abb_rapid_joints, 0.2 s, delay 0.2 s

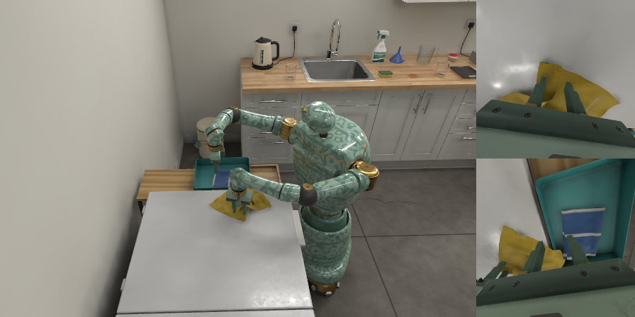R joints 121 51 -89 93 -125 127 32, 554 -293 171, 0 0 -100, -56 -83 0, 45. L joints 111 -5 -90 57 -122 112 64, 588 -54 86, 0 0 -100, 62 -79 0, 36. Torso joints 183. Base. Camera 1216 827 1238, -46 -64 -61, -81 59 -1
T_ROB_R: MoveAbsJ [121.0,51.1,-89.2,93.4,-124.7,127.1,32.5], vmax, fine, tool0;
T_ROB_R: g_MoveTo 44.6;
T_ROB_L: MoveAbsJ [110.6,-4.6,-90.4,57.4,-122.1,111.6,63.9], vmax, fine, tool0;
T_ROB_L: g_MoveTo 35.9;
Set_torso [183.4];
Set_base [0.0,0.0,0.0];

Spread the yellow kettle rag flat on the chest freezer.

T_ROB_R: MoveAbsJ [121.0,50.9,-89.3,93.4,-124.8,127.2,32.5], vmax, fine, tool0;
T_ROB_L: MoveAbsJ [109.1,-4.3,-90.6,58.0,-122.6,110.1,64.8], vmax, fine, tool0;
